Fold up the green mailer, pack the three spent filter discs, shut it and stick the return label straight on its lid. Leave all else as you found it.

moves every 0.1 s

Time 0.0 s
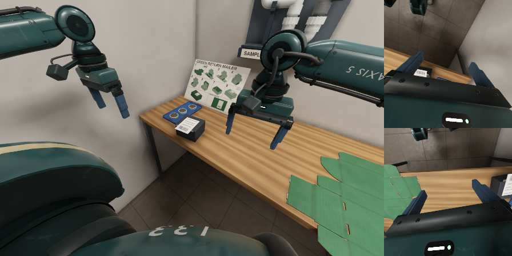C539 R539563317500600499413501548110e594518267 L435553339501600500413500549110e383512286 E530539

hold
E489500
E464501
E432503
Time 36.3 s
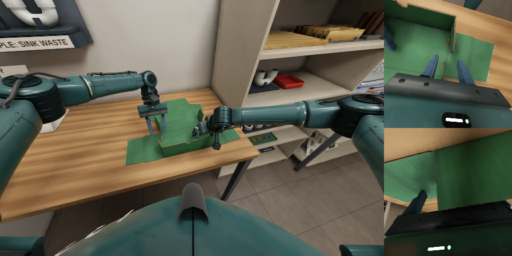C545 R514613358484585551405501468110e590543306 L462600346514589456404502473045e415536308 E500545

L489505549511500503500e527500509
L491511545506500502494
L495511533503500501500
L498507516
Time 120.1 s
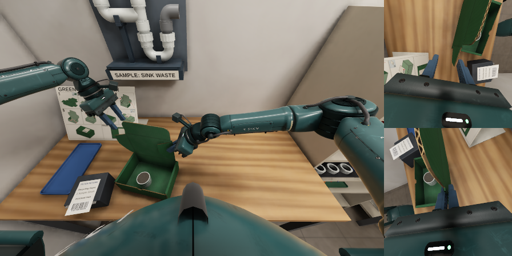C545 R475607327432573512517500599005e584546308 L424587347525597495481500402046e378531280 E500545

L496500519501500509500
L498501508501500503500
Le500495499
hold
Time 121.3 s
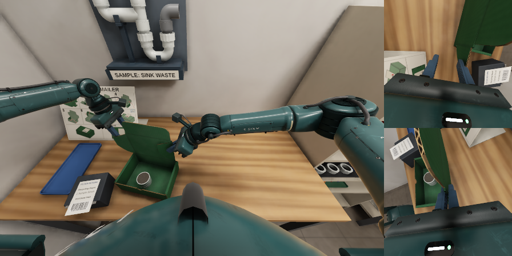C545 R475607326432573512517500599005e584546308 L423603344524597496480501402045e379535281 E500545

L507505475496500485500
L512505479496500484500
L514505483496500483500
L516505487496500483500
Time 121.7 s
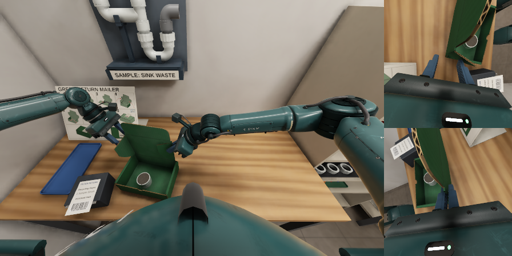C545 R475607326432573511517500599005e583546308 L428604336546588491480500402045e374538274 E500545

L518505490496500483486
L520504494496500485500
L519502498497500487472
L515501502498500491500e504503507
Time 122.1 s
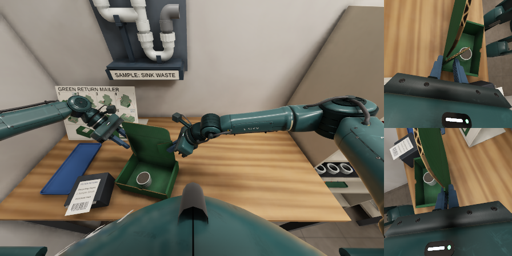C545 R475607327432573512517500598005e584546308 L435605333562577487480500402022e374542273 E500545

L510502503499500494474
L506501504
L503502503
hold
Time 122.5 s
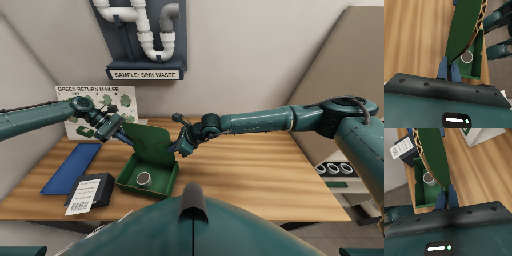C545 R475606327432573512517500599005e584546308 L437605335565575487480500402005e375543275 E500545

L502502502
hold
hold
R501507501 L500501499500499500512
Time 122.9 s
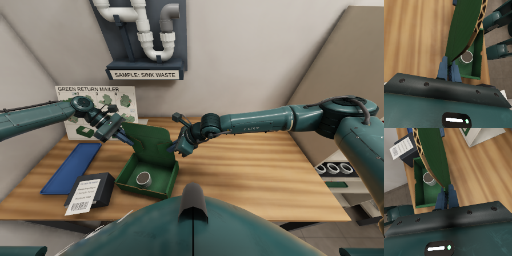C545 R475606327432573512517500599005e584546308 L437605335565575486479500402005e375543275 E500545

R501506501 L498499496500499500521
L492491496500499502500
L486480500501500504516
L479468505501500506500
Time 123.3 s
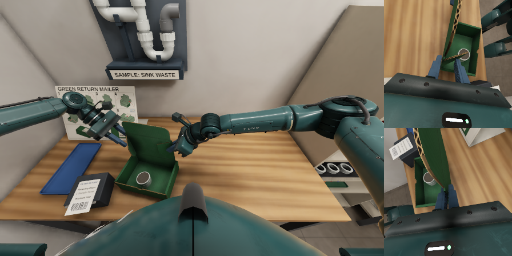C545 R475606327433573512518500598005e584546308 L433600334562578487480500402031e373541272 E500545

L478462511501500508513
L489465523502500509500
L506472534502500508515
L521478537501500507500e524485535
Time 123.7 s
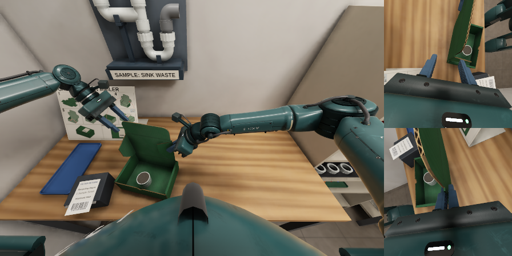C545 R475606327433573512517500598005e584546308 L430587342553584489480500402053e376535277 E500545

L529483530501500506500
L539488513
L547493497500500501500
L550495489
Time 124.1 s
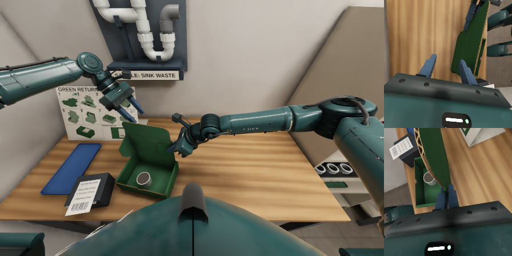C545 R475607326433573512517500598005e583546308 L448581348548587490480500402055e384532287 E500545

L549496486e510495510
L538498482e505493504
L525501477
L509503474
